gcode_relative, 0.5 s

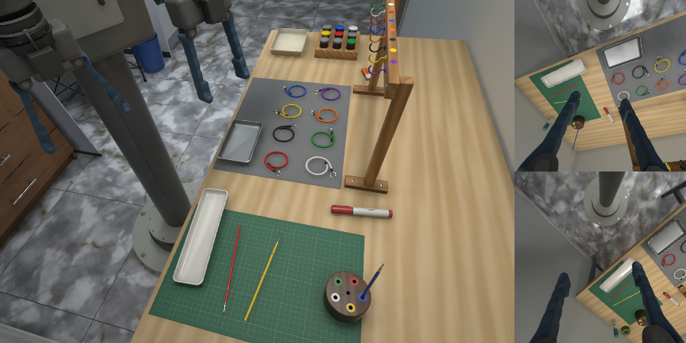R 400 -115 278, 0 0 -100, -5 100 0, 124. L 468 132 280, 18 3 -98, -13 99 0, 81. Camera 909 -111 614, -52 35 -78, 63 78 -7

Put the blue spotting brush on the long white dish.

T2 G91 G1 X104.6 Y-14.1 Z-45.2 A4.2 B-16.6 C4.5 S59.1
